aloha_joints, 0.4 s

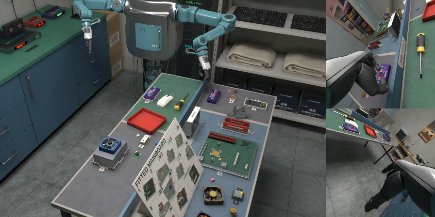R joints 35 88 -26 133 77 -57 23, 407 -309 1012, 0 1 -100, 90 43 0, 72, tips 15 -12 123, 15 106 124, 6 44 74. L joints 90 86 -93 118 47 -73 83, 449 477 954, 0 0 -100, -74 -67 0, 13, tips 17 -27 106, 17 -67 107, 6 -43 74. Torso joints 304. Base. Camera 2210 803 1987, -77 -26 -58, -32 95 1
[1.569, 1.506, -1.624, 2.060, 0.825, -1.279, 1.444, 0.14, 0.017, -0.027, 0.106, 0.017, -0.067, 0.107, 0.006, -0.043, 0.074, 0.605, 1.537, -0.446, 2.325, 1.344, -1.003, 0.393, 0.75, 0.015, -0.012, 0.123, 0.015, 0.106, 0.124, 0.006, 0.044, 0.074, 0.304, 0.000, 0.000, 0.000]

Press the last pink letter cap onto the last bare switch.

[1.525, 1.799, -1.654, 1.914, 1.035, -0.825, 0.842, 0.14, 0.016, -0.026, 0.106, 0.018, -0.067, 0.107, 0.006, -0.044, 0.073, 0.605, 1.534, -0.447, 2.324, 1.339, -1.006, 0.394, 0.75, 0.015, -0.012, 0.123, 0.015, 0.105, 0.124, 0.006, 0.043, 0.074, 0.305, 0.000, 0.000, 0.000]
